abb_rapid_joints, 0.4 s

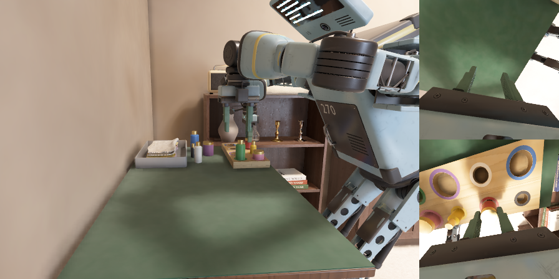R joints 133 71 -123 134 81 -73 63, 355 -311 78, 0 0 -100, 0 -100 0, 35. L joints 119 35 -82 102 -86 98 -17, 498 153 212, 0 -1 -100, -99 -10 0, 55. Torso joints 405. Base. Camera 643 916 338, -8 -98 -21, -100 8 0
T_ROB_R: MoveAbsJ [133.0,71.0,-123.3,134.0,81.3,-73.5,62.8], vmax, fine, tool0;
T_ROB_R: g_MoveTo 34.7;
T_ROB_L: MoveAbsJ [119.2,35.5,-82.4,101.8,-85.9,98.2,-17.4], vmax, fine, tool0;
T_ROB_L: g_MoveTo 55.2;
Set_torso [405.2];
Set_base [0.0,0.0,0.0];

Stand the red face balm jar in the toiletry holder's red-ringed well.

T_ROB_R: MoveAbsJ [131.4,70.6,-123.8,133.5,79.7,-72.2,63.2], vmax, fine, tool0;
T_ROB_R: g_MoveTo 32.0;
Set_base [0.1,-0.1,0.0];
